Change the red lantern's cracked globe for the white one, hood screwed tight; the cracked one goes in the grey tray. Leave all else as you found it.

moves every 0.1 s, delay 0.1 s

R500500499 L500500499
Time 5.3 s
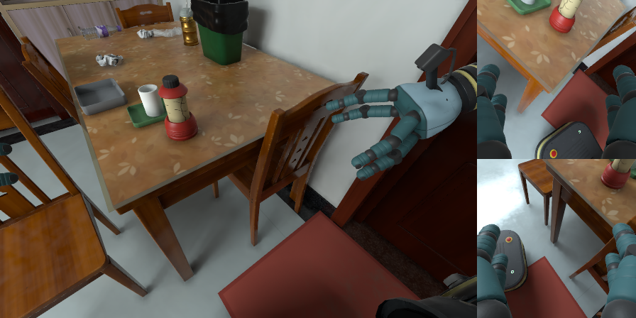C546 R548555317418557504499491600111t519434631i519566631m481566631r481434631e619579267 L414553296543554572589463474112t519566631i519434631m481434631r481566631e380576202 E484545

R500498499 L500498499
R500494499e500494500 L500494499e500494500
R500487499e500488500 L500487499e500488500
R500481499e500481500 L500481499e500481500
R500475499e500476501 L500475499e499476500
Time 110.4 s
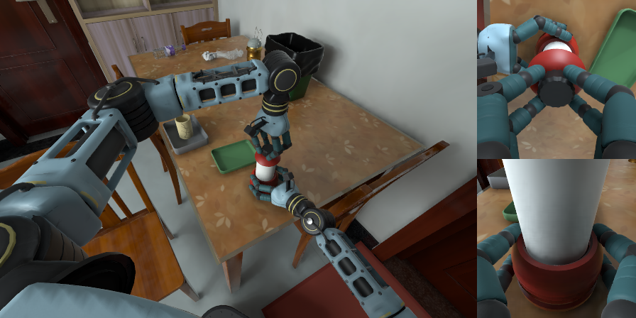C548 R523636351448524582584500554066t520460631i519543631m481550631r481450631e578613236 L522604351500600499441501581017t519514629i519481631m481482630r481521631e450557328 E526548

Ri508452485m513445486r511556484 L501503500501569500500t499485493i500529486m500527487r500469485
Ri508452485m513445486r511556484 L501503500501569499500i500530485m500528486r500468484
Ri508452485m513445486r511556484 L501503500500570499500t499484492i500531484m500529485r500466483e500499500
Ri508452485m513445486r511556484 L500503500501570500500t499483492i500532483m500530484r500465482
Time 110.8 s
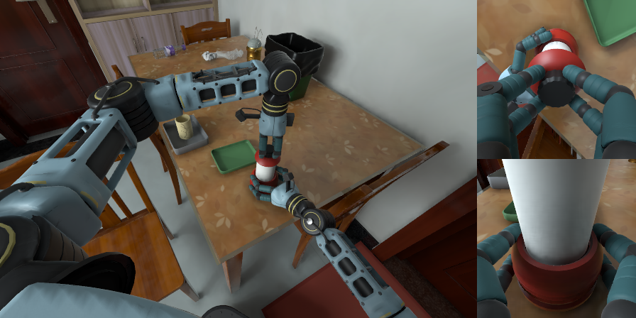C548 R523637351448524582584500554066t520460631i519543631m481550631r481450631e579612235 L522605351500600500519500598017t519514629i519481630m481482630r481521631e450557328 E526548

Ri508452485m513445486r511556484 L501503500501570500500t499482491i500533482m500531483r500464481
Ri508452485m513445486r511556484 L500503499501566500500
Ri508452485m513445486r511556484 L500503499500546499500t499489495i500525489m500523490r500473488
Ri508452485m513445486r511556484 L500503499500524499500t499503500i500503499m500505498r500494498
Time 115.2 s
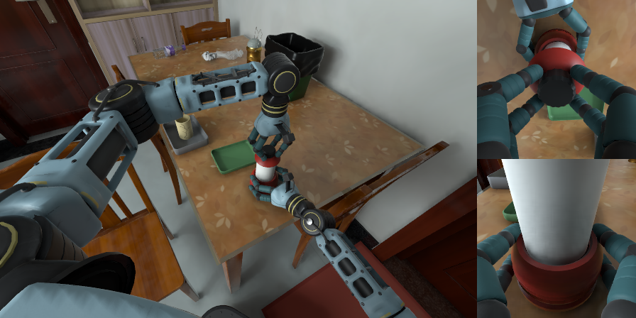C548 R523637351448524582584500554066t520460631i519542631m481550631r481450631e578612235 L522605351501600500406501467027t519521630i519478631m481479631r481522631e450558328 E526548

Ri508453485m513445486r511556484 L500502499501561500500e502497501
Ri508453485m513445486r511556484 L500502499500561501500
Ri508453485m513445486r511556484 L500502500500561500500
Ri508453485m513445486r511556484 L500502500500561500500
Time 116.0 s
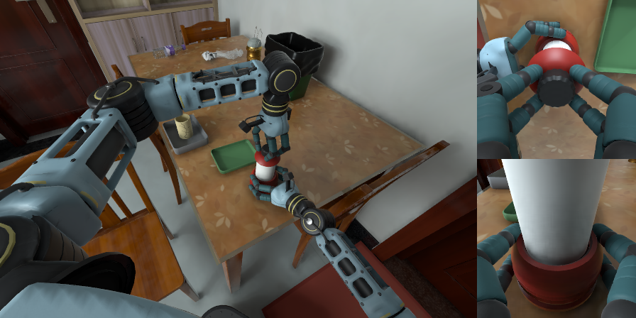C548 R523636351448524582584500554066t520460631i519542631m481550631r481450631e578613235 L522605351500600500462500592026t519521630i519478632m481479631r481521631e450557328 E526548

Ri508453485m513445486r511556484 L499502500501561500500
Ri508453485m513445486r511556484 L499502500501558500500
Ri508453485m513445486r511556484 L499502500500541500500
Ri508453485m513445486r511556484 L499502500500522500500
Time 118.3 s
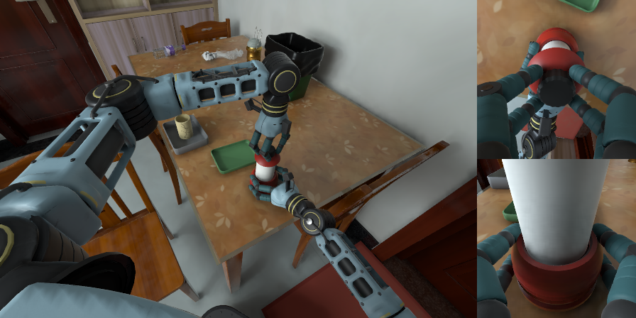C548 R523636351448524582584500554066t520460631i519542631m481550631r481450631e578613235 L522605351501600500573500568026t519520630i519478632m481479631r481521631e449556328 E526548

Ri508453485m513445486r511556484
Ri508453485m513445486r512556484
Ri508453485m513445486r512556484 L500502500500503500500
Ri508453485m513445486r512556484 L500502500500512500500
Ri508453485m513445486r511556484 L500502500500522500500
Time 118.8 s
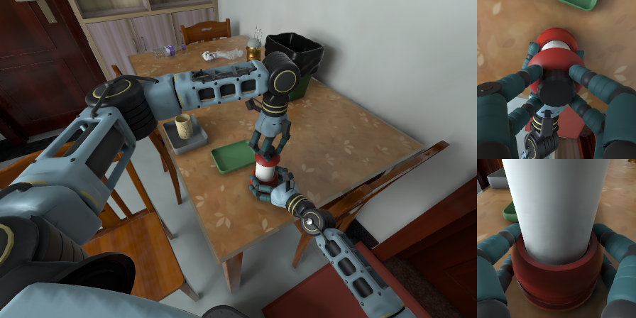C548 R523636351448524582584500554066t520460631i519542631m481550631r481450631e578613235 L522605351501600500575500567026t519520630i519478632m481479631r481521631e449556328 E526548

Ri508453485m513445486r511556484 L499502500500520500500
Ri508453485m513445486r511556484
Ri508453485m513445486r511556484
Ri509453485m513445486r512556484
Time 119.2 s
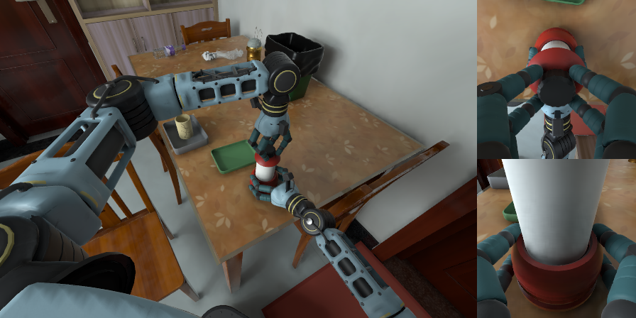C548 R523636351448524582584500554066t520460631i519542631m481550631r481450631e578613235 L522605351501600499586500550026t519520630i519478632m481479631r481521631e449556328 E526548

Ri509453485m513445486r512556484
Ri509453485m513445486r512556484 Li500511497
Ri509453485m513445486r512556484 Lt499497500i500507498m500506499r500494499
Ri509453485m513445486r512556484 Lt499502500i500500499m500499499r500500499
Ri509453485m513445486r512556484 Lt500506501i500496500m500495500r500505500
Ri509453485m513445486r512556484 L500502500i500495500m500494500r500506500
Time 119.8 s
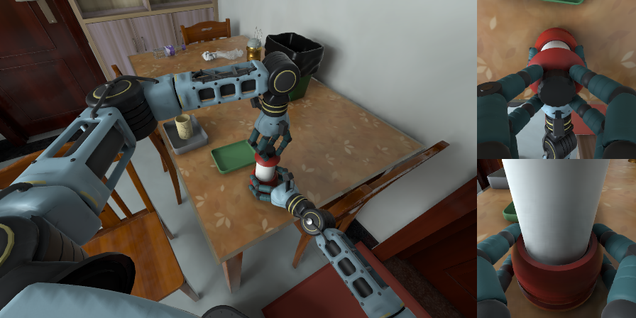C548 R523636351448524582584500554066t520460631i519542631m481550631r481450631e578613235 L522605351501600499587500550026t519521631i519478631m481479631r481521631e449556328 E526548

Ri509453485m513445486r512556484 Li500494500m500494500r500506500
Ri509453485m513445486r512556484 Li500495500m500495501r500505501
Ri509453485m513445486r512556484 Li500497500m500498501r500502501
Ri509453485m513445486r512556484 L500500499501497500500i500500499m500500501
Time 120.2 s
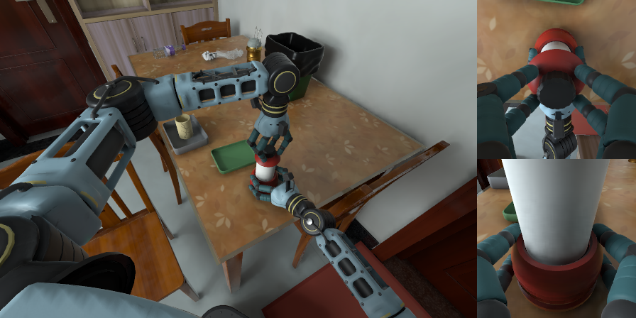C548 R523636351448524582584500554066t520460631i519542631m481550631r481450631e578613235 L522606351501600499587500550037t519526631i519473631m481473631r481527631e449556328 E526548

Ri509453485m513445486r512556484 L500500499500481500500i500501500m500501500r500499500
Ri509453485m513445486r512556484 L500500499500462500500
Ri509453485m513445486r512556484 L500499499500448500500e500498500
Ri509453485m513445486r512556484 L500499500500443500500
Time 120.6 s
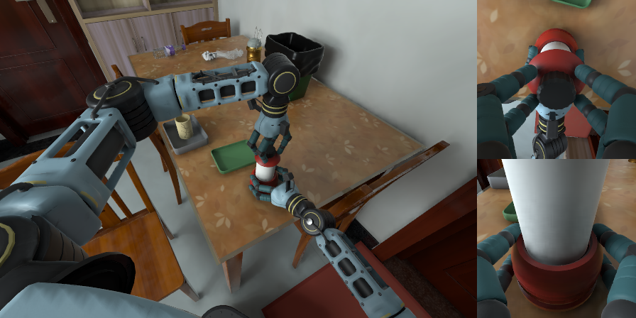C548 R523636351448524582584500554066t520460631i519542631m481550631r481450631e578613235 L522606351501600500576500565037t519526631i519473631m481473632r481527631e449557328 E526548

Ri509453485m513445486r512556484 L500499500500442500500
Ri509453485m513445486r512556484 L500500500499442500500
Ri509453485m513445486r512556484 L500500499499442500500
Ri509453485m513445486r512556484 L500500499499442500500e501501500
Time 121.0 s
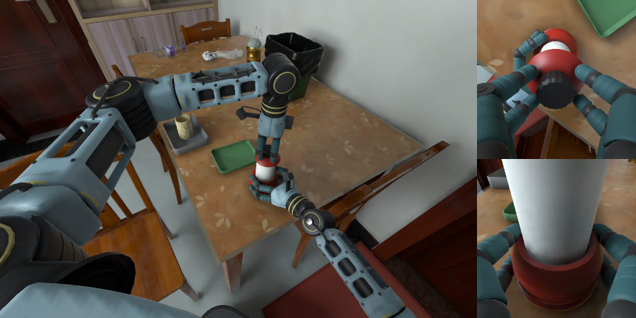C548 R523637351448524582584500554066t520460631i519542631m481550631r481450631e578613235 L522606351501600500518500598037t519526631i519473631m481473632r481527631e449557328 E526548

Ri509453485m513445486r512556484 L500500499499441501500
Ri509453485m513445486r512556484 L500500499500441501500
Ri509453485m513445486r512556484 L500499499500441500500
Ri509453485m513445486r512556484 L500499499500445500500e500499500
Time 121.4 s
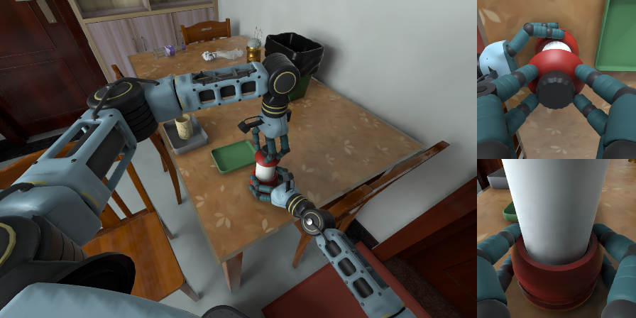C548 R523637351448524582584500554066t520460631i519542631m481550631r481450631e578613235 L522606351500600500450500587037t519526631i519473631m481473632r481527631e450557328 E526548

Ri509453485m513445486r512556484 L500500500500461500500
Ri509453485m513445486r512556484
Ri509453485m513445486r512556484 L501500500500494500500
Ri509453485m513445486r512556484 Lt500493500m500507500r500493500
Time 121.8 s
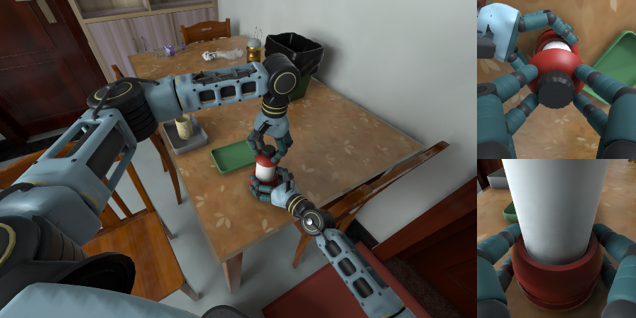C548 R523637351448524582584500554066t520460631i519542631m481550631r481450631e578613235 L522606351500600500414500551037t519526631i519473631m481473632r481527631e450557328 E526548

Ri509453485m513445486r512556484 L500499499t500495499i500505499m500506499r500495499
Ri509453485m513445486r512556484 Lt500494498i500509498m500509498r500492498
Ri509453485m513445486r512556484 Lt500493498i500512498m500510497r500491498
Ri509453485m513445486r512556484 Lr500492498
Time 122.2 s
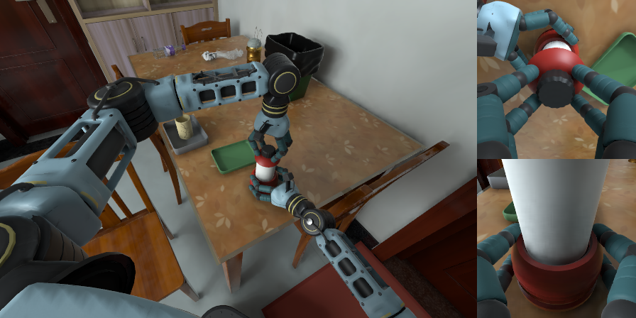C548 R523637351448524582584500554066t520460631i519542631m481550631r481450631e578613235 L522606351500600500414500550030t519522631i519476631m481477631r481523631e450557328 E526548

Ri509453485m513445486r512556484
Ri509453485m513445486r512556484
Ri509453485m513445486r512556484 Li500507498
Ri509453485m513445486r512556484
Ri509453485m513445486r512556484
Ri509453485m513445486r512556484 L500501499500503500500
Ri509453485m513445486r512556484 L500501499500519500500
Ri509453485m513445486r512556484 L500501499500535500500
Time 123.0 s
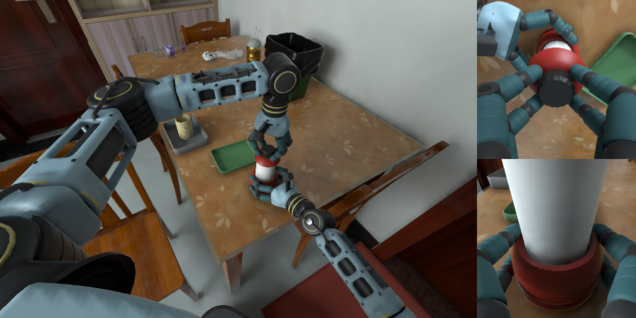C548 R523637351448524582584500554066t520460631i519542631m481550631r481450631e578613235 L522605351500600500414500551027t519521631i519478631m481479631r481521631e450557328 E526548

Ri509453485m513445486r512556484 L500501500500533500500
Ri509453485m513445486r512556484 L500501500500520500500
Ri509453485m513445486r512556484
Ri509453485m513445486r512556484
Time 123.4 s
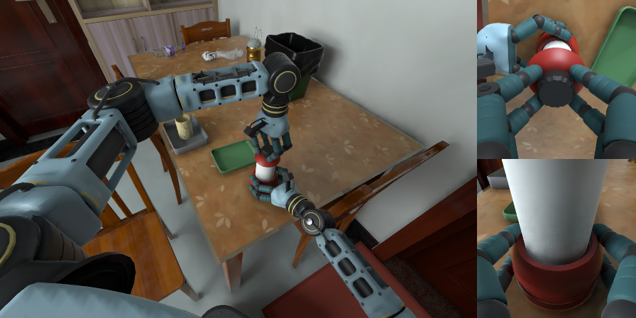C548 R523637351448524582584500554066t520460631i519542631m481550631r481450631e578613235 L522605351500600500435500576027t519521631i519478631m481479631r481521631e450557328 E526548

Ri509453485m513445486r512556484
Ri509453485m513445486r512556484 L500501499500504500500
Ri509453485m513445486r512556484 L500501499500520500500
Ri509453485m513445486r512556484 L500501499500535500500
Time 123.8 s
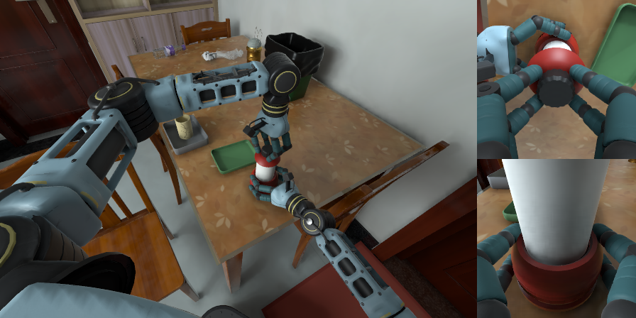C548 R523637351448524582584500554066t520460631i519542631m481550631r481450631e578613235 L522605351500600500438500578027t519521631i519478631m481479631r481521631e450557328 E526548

Ri509453485m513445486r512556484 L500501499500533500500
Ri509453485m513445486r512556484
Ri509453485m513445486r512556484
Ri509453485m513445486r512556484
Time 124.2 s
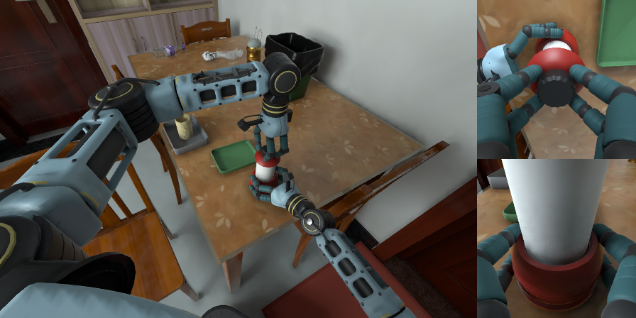C548 R523637351448524582584500554066t520460631i519542631m481550631r481450631e578613235 L522605351500600499466501594026t519521631i519478631m481479630r481521631e450557328 E526548

Ri509453485m513445486r512556484
Ri509453485m513445486r512556484 L499501500500504500500
Ri509453485m513445486r512556484 L499501500500520500500
Ri509453485m513445486r512556484 L499501500501535500500e499498500
Ri509453485m513445486r512556484 L499501499501532500500
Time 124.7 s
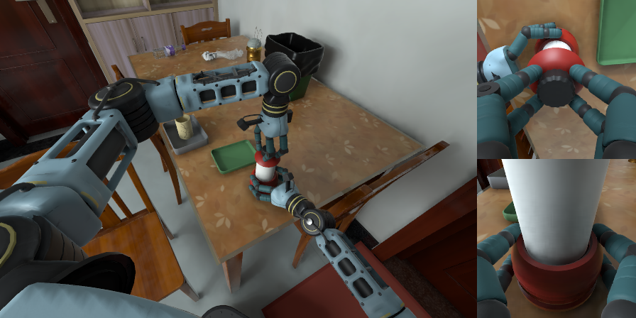C548 R523637351448524582584500554066t520460631i519542631m481550631r481450631e578613235 L522605351500600499472501596026t519521631i519478631m481479631r481521631e450557328 E526548

Ri509453485m513445486r512556484 L499501499500519500500
Ri509453485m513445486r512556484
Ri509453485m513445486r512556484
Ri509453485m513445486r512556484
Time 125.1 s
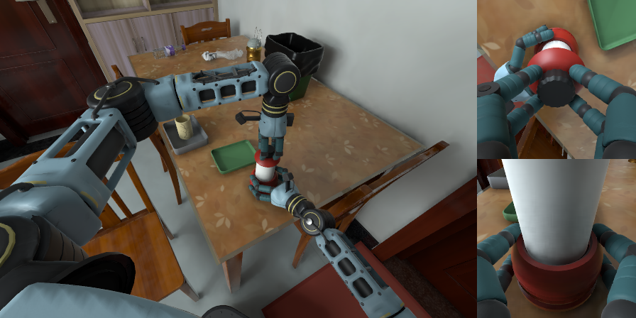C548 R522637351448524582584500554066t520460631i519542631m481550631r481450631e578613235 L522605351500600500500500600026t519521631i519478631m481479630r481521630e449557328 E526548

Ri509453485m513445486r512556484 L499501500500503500500
Ri509453485m513445486r512556484 L499501500500519500500
Ri509453485m512445486r512556484 L499501500500535500500
Ri509453485m512445486r512556484 L499501500501533500500
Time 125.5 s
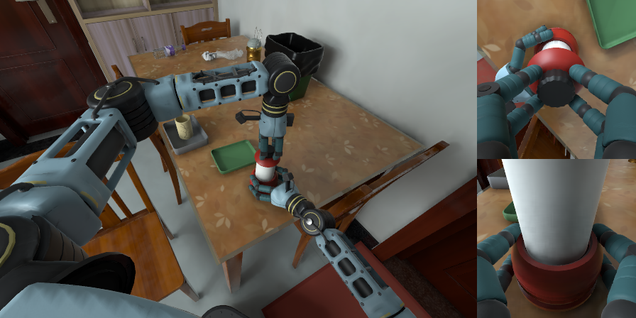C548 R522637351448524582584500554066t520460631i519542631m481550631r481450631e578613235 L522605351500600500506500600026t519520631i519478631m481479631r481521630e449557328 E526548

Ri509453485m512445486r512556484
Ri509453485m512445486r512556484
Ri509453485m512445486r512556484 L499501500500501500500
Ri509453485m512445486r512556484
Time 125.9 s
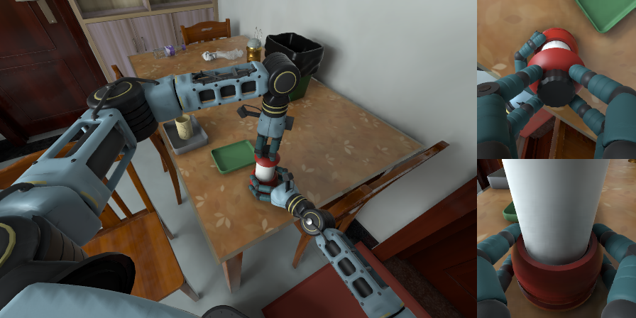C548 R522637351448524582584500554066t520460631i519542631m481550631r481450631e578613235 L522605351500600500535500594026t519520631i519478630m481479630r481521630e449557328 E526548

Ri509453485m512445486r512556484
Ri509453485m512445486r512556484 Lt499499499i500504499m500504499r500497499
Ri509453485m512445486r512556484 Lt499503500i500499500m500499500r500502500
Ri509453485m512445486r512556484 Lt499506501i500496501m500495501r500505501
Ri509453485m512445486r512556484 Lt500506501i500495501m500494501r500506501
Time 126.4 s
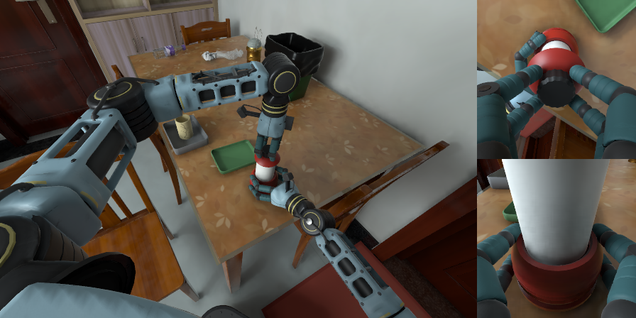C548 R523637351448524582584500554066t520460631i519542631m481550631r481450631e578613235 L522605351501600500535500594027t519522630i519478630m481478630r481521630e449557328 E526548

Ri509453485m512445486r512556484 Li500495501m500494501
Ri509453485m512445486r512556484 Li500496500m500495500r500504500
Ri509453485m512445486r512556484 Li500498500r500501500
Ri509453485m512445486r512556484 Li500500499m500499500
Ri509453485m512445486r512556484 L501498499i500501500m500501500
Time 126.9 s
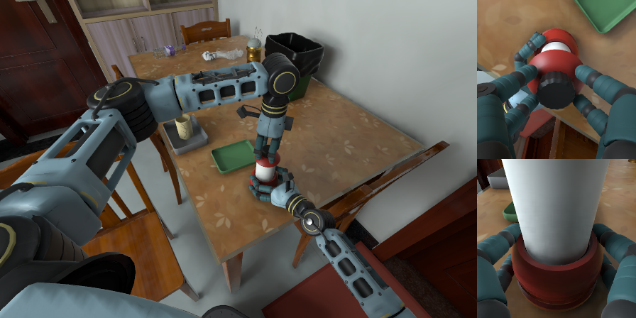C548 R523637351448524582584500554066t520460631i519542631m481550631r481450631e578613235 L522606351500600500535500594038t519527631i519473631m481472631r481527631e449557328 E526548

Ri509453485m512445486r512556484 L501497499500497500500m500502500
Ri509453485m512445486r512556484 L501497499500478500500e500496500
Ri509453485m512445486r512556484 L500498499500455500500
Ri509453485m512445486r512556484 L500499499500438500500
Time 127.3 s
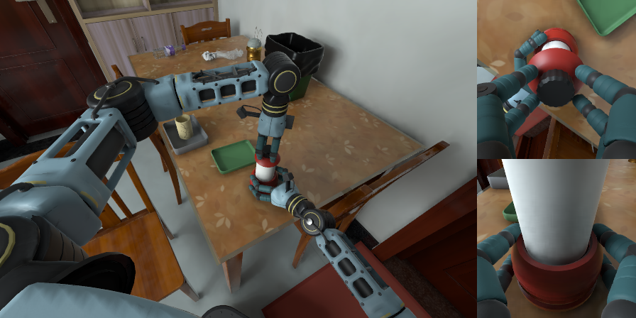C548 R523637351448524582584500554066t520460631i519542631m481550631r481450631e578612235 L522605351501600500522500598037t519527631i519473631m481473631r481527631e450556328 E526548

Ri509453485m512445486r512556484 L500500499499432500500
Ri509453485m512445486r512556484 L500500499499431500500
Ri509453485m512445486r512556484 L500500499499431500500e501500500
Ri509453485m512445486r512556484 L500499500499431500500
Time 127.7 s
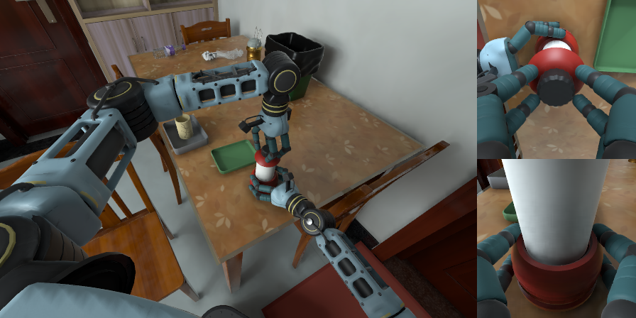C548 R523636351448524582584500554066t520460631i519542631m481550631r481450631e578613235 L522605351501600500446500584037t519527631i519473631m481473631r481527631e449557328 E526548

Ri509453485m512445486r512556484 L500499500500431500500
Ri509453485m512445486r512556484 L500499500500431500500
Ri509453485m512445486r512556484 L500500499500435500500
Ri509453485m512445486r512556484 L500500499499454500500e501500500
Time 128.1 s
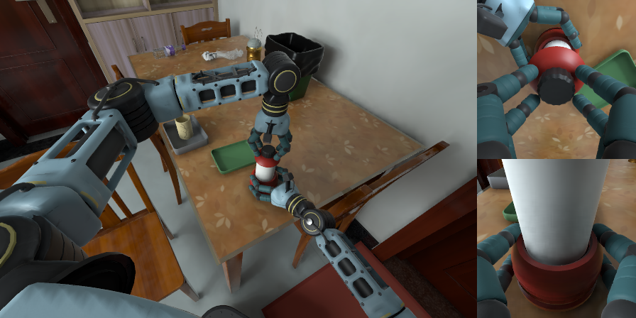C548 R523637351448524582584500554066t520460631i519542631m481550631r481450631e578613235 L522605351501600500404500527037t519527631i519474631m481473631r481527631e450557327 E526548

Ri509453485m512445486r512556484 L500500499499476500500
Ri509453485m512445486r512556484
Ri509453485m512445486r512556484 Lt500494500i500506500m500506500r500494500
Ri509453485m512445486r512556484 Lt500495499i500505499m500505499r500495499
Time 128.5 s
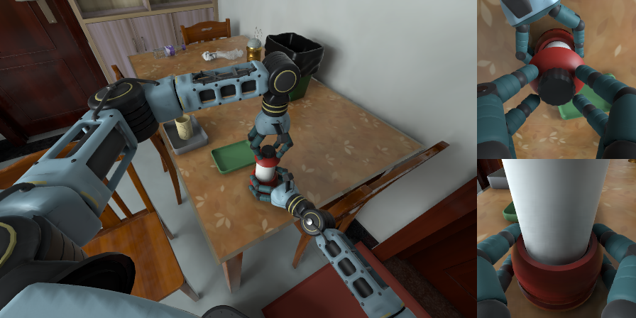C548 R523637351448524582584500554066t520460631i519542631m481550631r481450631e578613235 L522605351500600500401500486036t519526631i519474631m481474631r481526631e450557327 E526548

Ri509453485m512445486r512556484 Lt500486496i500521493m500521493r500479493
Ri509453485m512445486r512556484 Lt500495500i500505500m500505500r500495500
Ri509453485m512445486r512556484 Lt500502501i500497501m500499501r500501501
Ri509453485m512445486r512556484 Lt500490497i500516494m500514495r500485495
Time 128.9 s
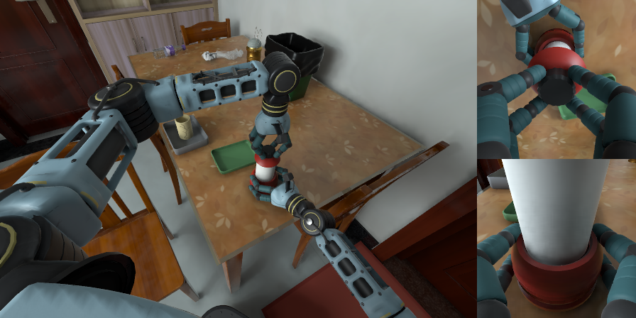C548 R523637351448524582584500554066t520460631i519542631m481550631r481450631e578613235 L522605351500600500401500487022t519519630i519481630m481482630r481518630e450557328 E526548

Ri509453485m512445486r512556484 Lt500478489i500534481m500532482r500468482
Ri509453485m512445486r512556484 Lt500470483i500543470m500541471r500459471
Ri509453485m512445486r512556484 Lt499473485m500539473r500461472
Ri509453485m512445486r512556484 Lt499479489i500535478m500532480r500467479
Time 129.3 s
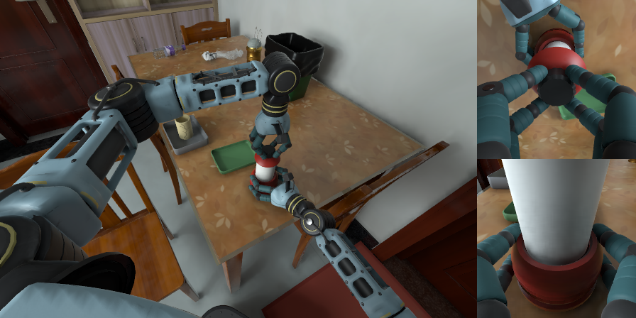C548 R523637351448524582584500554066t520460631i519542631m481550631r481450631e578612235 L522605351500600500401500487016t520516629i519483629m481486629r481515629e450557327 E526548

Ri509453485m512445486r512556484 Lt499483492i500530483m500526485r500472484
Ri509453485m512445486r512556484
Ri509453485m512445486r512556484
Ri509453485m512445486r512556484
Ri509453485m512445486r512556484 L500499499500503500500
Ri509453485m512445486r512556484 L500499499500519500500
Ri509453485m512445486r512556484 L500499499500535500500
Ri509453485m512445486r512556484 L500499499500533500500
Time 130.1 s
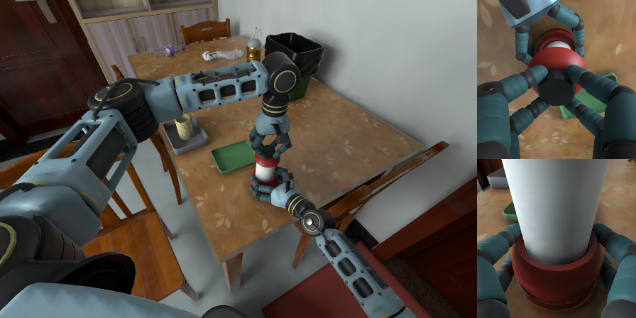C548 R523637351448524582584500554066t520460631i519542631m481550631r481450631e578613235 L522605351501600500400501492017t520516629i519483630m481486629r481515629e450557327 E526548

Ri509453485m512445486r512556484 Lt499479490i500534479m500531481r500468480
Ri509453485m512445486r512556484 Lt499477488i500538475m500534478r500464477
Ri509453485m512445486r512556484 Lt499481492i500532482m500528484r500471483
Ri509453485m512445486r512556484 Lt499483492i501530483m501526485r501472484
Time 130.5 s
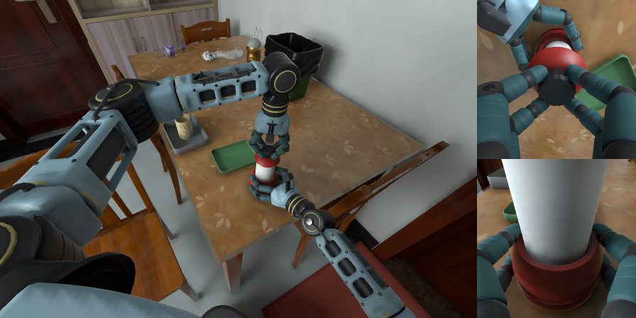C548 R523637351448524582584500554066t520460631i519542631m481550631r481450631e578613235 L522605351501600499402501521017t520516629i519483629m481486629r481515629e450558327 E526548

Ri509453485m512445486r512556484
Ri509453485m512445486r512556484
Ri509453485m512445486r512556484 L499499499
Ri509453485m512445486r512556484
Ri509453485m512445486r512556484
Ri509453485m512445486r512556484 Lt499479490i501535479m501531481r501468480
Ri509453485m512445486r512556484 Lt499477488i501538475m501534477r501464476
Ri509453485m512445486r512556484 Lt499474486i501541471m501537474r501461473
Ri509453485m512445486r512556484 Li501541471m501537474r501461472
Ri509453485m512445486r512556484 L499498499501508500500i501541471m501537474
Ri509453485m512445486r512556484 L499498499501521500500i501541471m501537474r501462473
Ri509453485m512445486r512556484 L499498499500525500500
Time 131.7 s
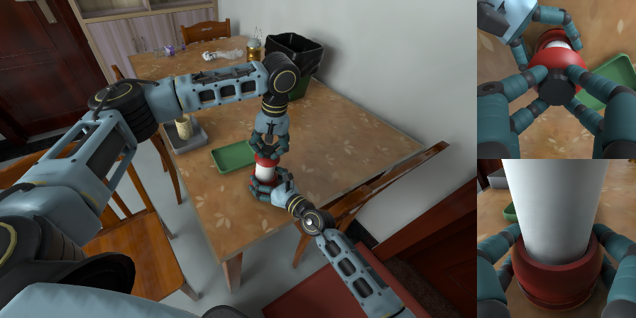C548 R522637351448524582584500554066t520460631i519542631m481550631r481450631e578613235 L522605351501600500403501525016t520516629i519483629m481486629r481515629e449558327 E526548

Ri509453485m512445486r512556484 L499499499500519500500
Ri509453485m512445486r512556484
Ri509453485m512445486r512556484
Ri509453485m512445486r512556484
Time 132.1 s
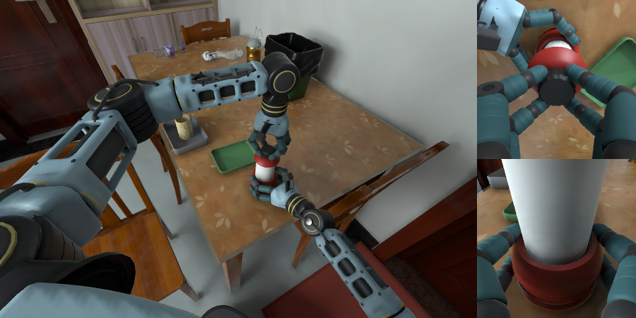C548 R522637351448524582584499554066t520460631i519542631m481550631r481450631e578613235 L522605351501600500410501544016t520516629i519483629m481486629r481515629e449558327 E526548

Ri509453485m512445486r512556484
Ri509453485m512445486r512556484 L500498499500507501500i501541470m501537473r501462472
Ri509453485m512445486r512556484 L500498499500520501500i501541470m501537473r501462472
Ri510453485m512445486r512556484 L499498499500525500500t498475487i501541471m501537474r501462473e500497500
Ri510453485m512445486r512556484 L499498499501519500500i501541470m501537474r501462472
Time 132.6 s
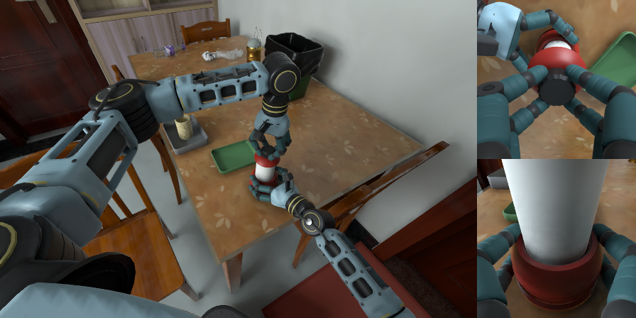C548 R522637351448524582584500554066t520460631i519542631m481550631r481450631e578613235 L522605351500600499417500555016t520516629i519483629m481486629r481515629e450558327 E526548

Ri510453485m512445486r512556484 Li501541470m501537474r501462472
Ri510453485m512445486r512556484 Li501541470m501537473r501462472
Ri510453485m512445486r512556484 L500498499500500500500i501541470m501537473r501462472
Ri510453485m512445486r512556484 Li501541470m501537473r501462472
Ri510453485m512445486r512556484 L499498499500510500500i501541470m501537473r501462472
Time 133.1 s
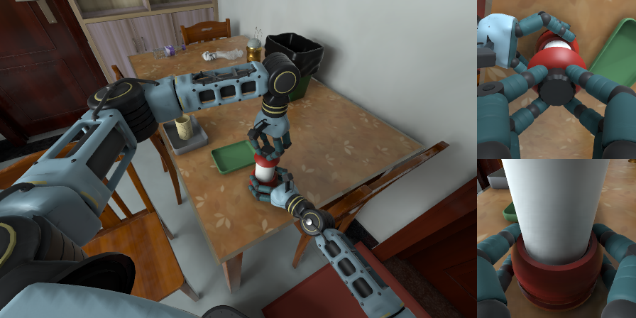C548 R522637351448524582584500554066t520460631i519542631m481550631r481450631e578613235 L522605351500600500424501565016t519516629i519483629m481486629r481515629e449557327 E526548

Ri510453485m512445486r512556484 L499498499500529500500i501541470m501537473r501462472
Ri510453485m512445486r512556484 L499499499501536500500i501541470m501537473r501462472
Ri510453485m512445486r512556484 L500499499501527500500i501541470m501537473r501462472
Ri510453485m512445486r512556484 Li501541470m501537473r501462472
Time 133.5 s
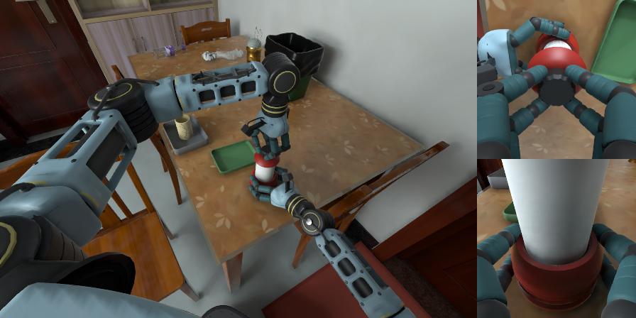C548 R522637351448524582584499554066t520460631i519542631m481550631r481450631e578612235 L522605351501600500446501584016t519516629i519484629m481486629r481515629e449557327 E526548

Ri510453485m512445486r512556484 Li501541470m502537474r501462472
Ri510453485m512445486r512556484 Li501541470m502537474r502462472
Ri510453485m512445486r512556484 Li501541470m502537474r502461472
Ri510453485m512445486r512556484 L499498500500510500500i502541470m502537474r502461472
Ri510453485m512445486r512556484 L499498500500528500500i502541470m502537474r502462472
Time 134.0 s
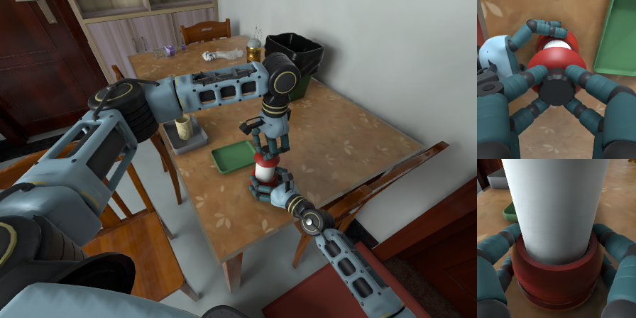C548 R522637351448524582584500554066t520460631i519542631m481550631r481450631e578612235 L522605351500600500451500587016t519516629i519484629m481486629r481515629e449557327 E526548

Ri510453485m512445486r512556484 L499499500500535500500i502541470m502537474r502462472e499497500
Ri510453485m512445486r512556484 L499499499501527500500i502541470m502537474r502462472
Ri510453485m512445486r512556484 Li502541470m502537474r502462472
Ri510453485m512445486r512556484 Li502541470m502537474r502461472
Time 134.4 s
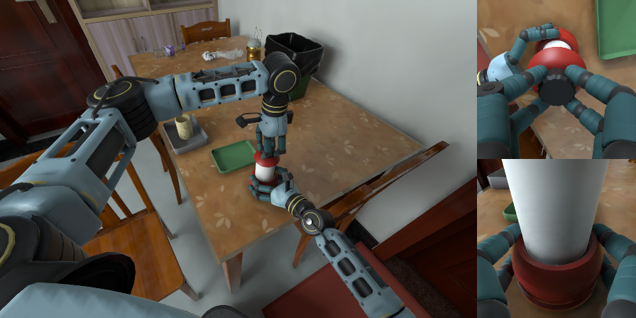C548 R522637351448524582584499554066t520460631i519542631m481550631r481450631e578612235 L522605351500600500482500598016t519516629i519484629m481486629r481515629e449556328 E526548

Ri510453485m512445486r512556484 Li502541470m502537474r502461472
Ri510453485m512445486r512556484 Li502541470m502537474r502461472
Ri510453485m512445486r512556484 L499499500500512500500i502541470m502537474r502461472
Ri510453485m512445486r512556484 L499499500500533500500i502541470m502537474r502461472
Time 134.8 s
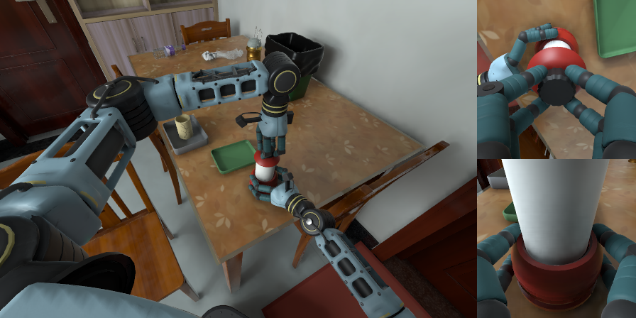C548 R522637351448524582584499554066t520460631i519542631m481550631r481450631e578613235 L522605351500600500484500599016t519516629i519484629m481486629r481515629e449556328 E526548

Ri510453485m512445486r512556484 L500499500500541500500i502541470m502537474r502461472
Ri510453485m512445486r512556484 L500499500501530500500i502541470m502537474r502461472
Ri510453485m512445486r512556484 Li502541470m502537474r502461472
Ri510452485m512445486r512556484 Li502541470m502537474r502461472
